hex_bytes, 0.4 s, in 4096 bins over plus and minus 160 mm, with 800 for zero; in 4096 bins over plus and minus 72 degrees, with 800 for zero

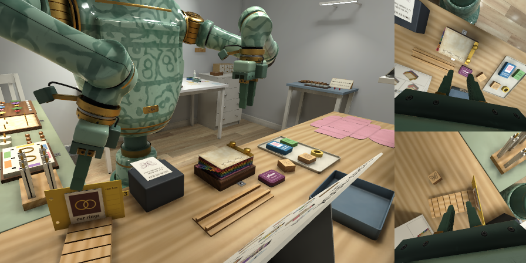R -211 238 357, -33 94 -11, -31 0 95, 28. L 152 158 652, 1 100 0, 64 0 77, 33. Base. Camera 1212, 1 36 93, 100 -3 0

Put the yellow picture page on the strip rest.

7F9802804800800800BED980912AE97FD802D05B44800800800
